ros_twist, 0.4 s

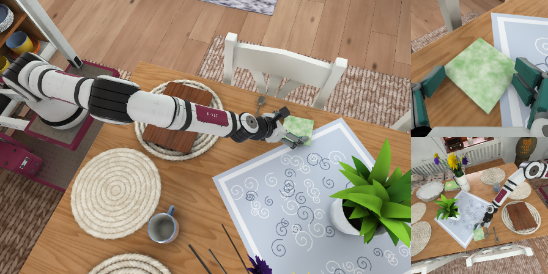R 1111 195 800, 60 51 -61, 70 -71 10, 104. Camera 1022 -262 1639, -20 36 -91, 94 35 -7

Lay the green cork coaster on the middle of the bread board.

twist: {linear: {x: 0.006, y: 0.154, z: 0.000}, angular: {x: 0.00, y: 0.01, z: -0.33}}
gripper: {position: 0.104}
